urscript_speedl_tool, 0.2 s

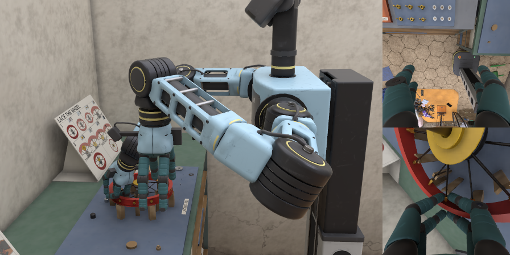R -272 595 1207, -44 84 32, 51 52 -69, 4, tips 18 -10 130, 19 10 130, -19 8 129, -19 -7 129. L -72 350 725, 0 100 0, 8 0 100, 112, tips 19 66 131, 19 -66 131, -19 -66 131, -19 66 131. Base. Camera 683, -1 30 95, 100 2 0

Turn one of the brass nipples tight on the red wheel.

speedl(in_tool([0.008, -0.018, -0.017, -0.87, -0.02, 0.51]), a=5) # right
rq_move(242) # right
set_thumb([0.000, -0.006, 0.001]) # right
set_index([0.000, 0.007, 0.001]) # right
set_middle([0.000, 0.006, 0.001]) # right
set_ring([0.000, -0.011, 0.001]) # right
speedl(in_tool([0.000, 0.000, 0.000, 0.00, 0.00, 0.00]), a=5) # left
rq_move(0) # left
set_thumb([0.000, 0.000, 0.000]) # left
set_index([0.000, 0.000, 0.000]) # left
set_middle([0.000, 0.000, 0.000]) # left
set_ring([0.000, 0.000, 0.000]) # left
set_base([0.000, 0.000, 0.00])
